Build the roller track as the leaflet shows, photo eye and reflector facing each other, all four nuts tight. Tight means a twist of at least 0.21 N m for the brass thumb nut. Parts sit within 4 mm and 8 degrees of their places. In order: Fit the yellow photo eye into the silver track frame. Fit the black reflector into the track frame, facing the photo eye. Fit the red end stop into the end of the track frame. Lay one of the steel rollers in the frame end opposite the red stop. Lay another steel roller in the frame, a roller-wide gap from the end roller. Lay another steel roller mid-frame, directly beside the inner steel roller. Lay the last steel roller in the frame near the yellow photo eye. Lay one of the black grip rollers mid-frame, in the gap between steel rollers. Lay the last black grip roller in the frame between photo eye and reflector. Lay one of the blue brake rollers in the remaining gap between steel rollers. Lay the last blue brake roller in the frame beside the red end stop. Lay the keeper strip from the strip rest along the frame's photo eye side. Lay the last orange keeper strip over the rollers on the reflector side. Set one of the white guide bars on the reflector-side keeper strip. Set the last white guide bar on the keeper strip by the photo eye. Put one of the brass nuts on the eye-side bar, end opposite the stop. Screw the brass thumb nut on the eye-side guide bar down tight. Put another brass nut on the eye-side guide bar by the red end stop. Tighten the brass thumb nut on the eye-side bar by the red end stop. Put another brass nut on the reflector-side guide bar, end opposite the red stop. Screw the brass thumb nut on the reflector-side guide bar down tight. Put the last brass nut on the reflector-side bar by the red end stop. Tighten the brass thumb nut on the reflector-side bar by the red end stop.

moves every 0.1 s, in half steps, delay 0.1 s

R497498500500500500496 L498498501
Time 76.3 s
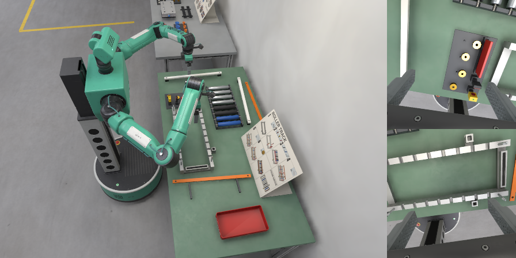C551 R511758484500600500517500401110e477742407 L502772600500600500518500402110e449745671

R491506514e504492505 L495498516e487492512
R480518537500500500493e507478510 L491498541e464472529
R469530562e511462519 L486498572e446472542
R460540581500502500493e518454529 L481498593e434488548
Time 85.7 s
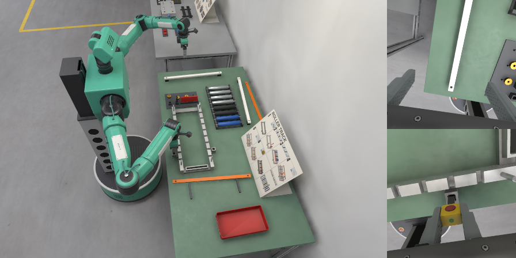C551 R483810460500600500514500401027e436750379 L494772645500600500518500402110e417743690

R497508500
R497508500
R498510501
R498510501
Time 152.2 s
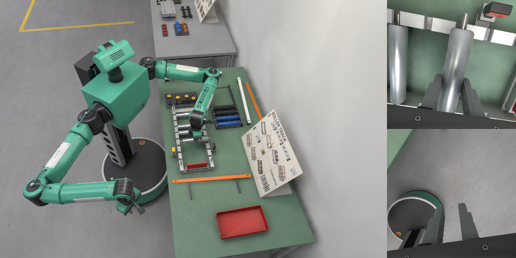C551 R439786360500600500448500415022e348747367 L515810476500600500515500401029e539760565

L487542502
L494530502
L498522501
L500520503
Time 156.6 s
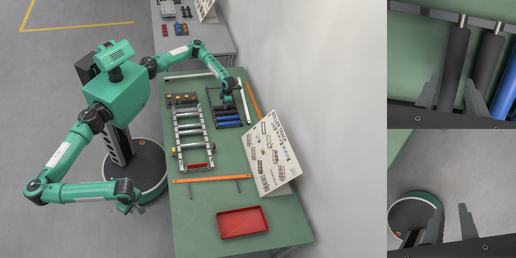C551 R439786360500600500448500415022e348747367 L569823560500600501515501401039e516757636

L498516501
hold
hold
L498498501500500500461
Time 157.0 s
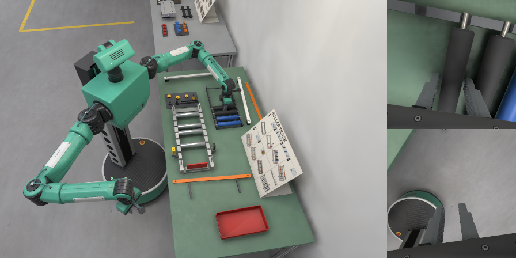C551 R439786360500600500448500415022e348747367 L569827560500600501515501401039e516758635

hold
hold
hold
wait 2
L498478501
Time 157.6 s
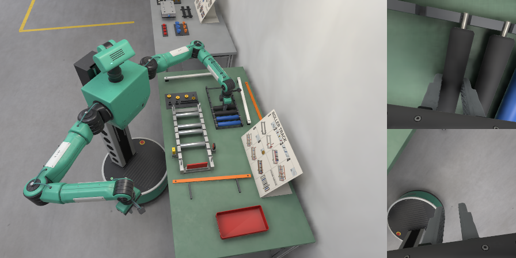C551 R439786360500600500448500415022e348747367 L569827560500600501515501401029e516758635

L496456498
L487432485
L472422468
L456438446e518486480
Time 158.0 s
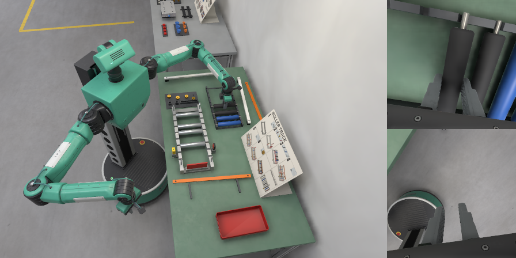C551 R439786360500600500448500415022e348747367 L568820559500600501515501401029e516756636

L442466426
L435484417
L433490415
L435490417
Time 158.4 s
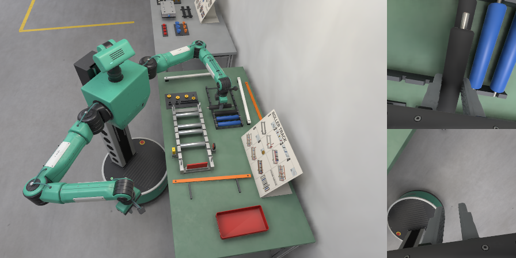C551 R439786360500600500448500415022e348746367 L556811543500600501515501401029e522756627

L435490417e537506439
L433490415e538500433
L433490415
L433490415
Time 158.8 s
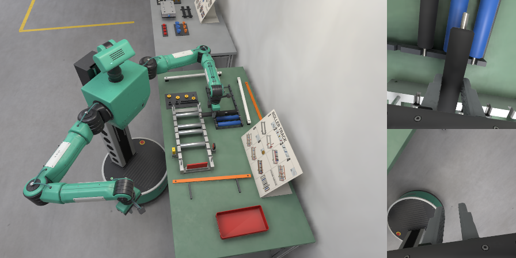C551 R439786360500600500448500415022e348747367 L542809524500600501515501401029e530756614

L435492417
L435492417
L435490417497500500500e526502410
L435490417e522498405
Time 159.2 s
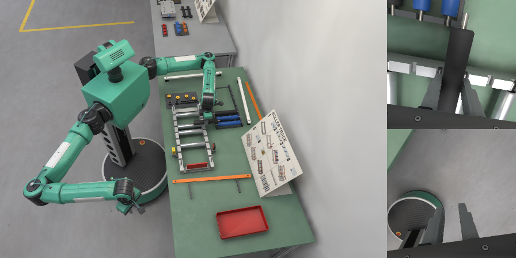C551 R439786360500600500448500415022e348747367 L529808506500600501515501401029e536758596

L437490420
L447492434
L462492454
L479496478
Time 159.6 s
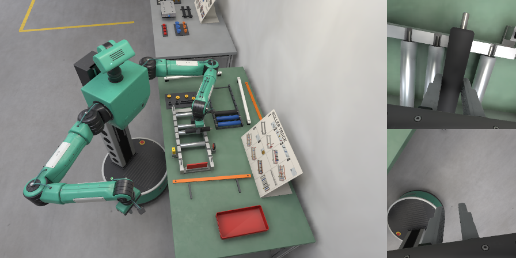C551 R439786360500600500448500415022e348747367 L518807492500600500515500401029e539758582

hold
hold
hold
hold
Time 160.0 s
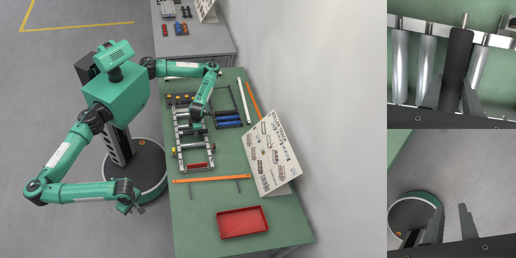C551 R439786360500600500448500415022e348747367 L516807488500600500515500401029e539758578

hold
hold
L499498506
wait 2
L500496503
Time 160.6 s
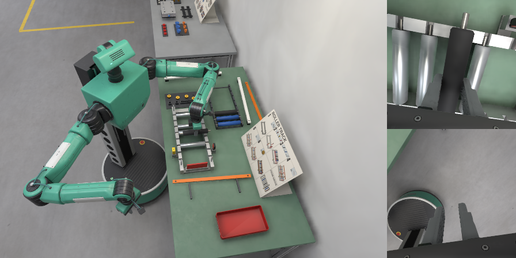C551 R439786360500600500448500415022e348747367 L516807489500600500515500401029e539758578

hold
L493506500
L480522500
L472538498
L474546499
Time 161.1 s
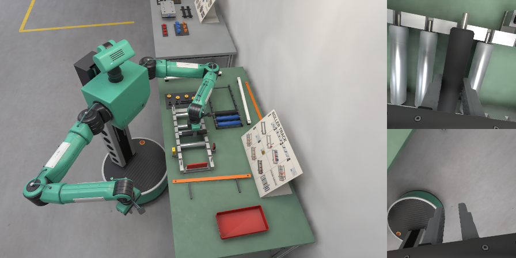C551 R439786360500600500448500415022e348747367 L513810488500600500515500401029e539760578

L483546500
L491536501
L497526502
L500522503e500506503
